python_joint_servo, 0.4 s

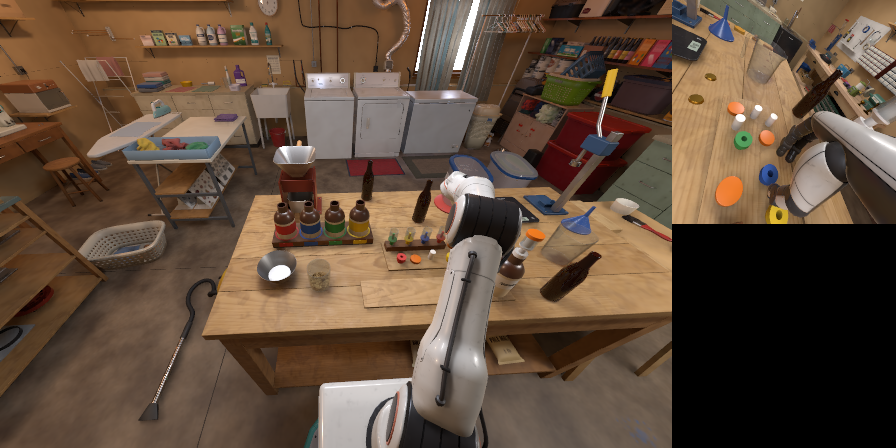R joints 26 46 70 -64 87 85, 608 -420 79, 0 0 -100, -54 -84 0, 50, tips 21 31 176, 34 102 178, 9 102 178, -14 57 94, -31 56 85. Torso joints 573. Base. Camera 26 150 748, 75 -4 -66, -5 -100 0
arm.servo_j([0.458, 0.797, 1.218, -1.116, 1.519, 1.486])
arm.gripper.move(0.050)
arm.move_thumb(0.021, 0.031, 0.176)
arm.move_index(0.034, 0.102, 0.178)
arm.move_middle(0.009, 0.102, 0.178)
arm.move_ring(-0.014, 0.057, 0.094)
arm.move_little(-0.031, 0.056, 0.085)
torso.move(0.573)
base.move(0.000, 0.000, 0.000)

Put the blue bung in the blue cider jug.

arm.servo_j([0.455, 0.845, 1.187, -1.112, 1.504, 1.506])
arm.move_index(0.034, 0.103, 0.178)
arm.move_little(-0.030, 0.056, 0.084)
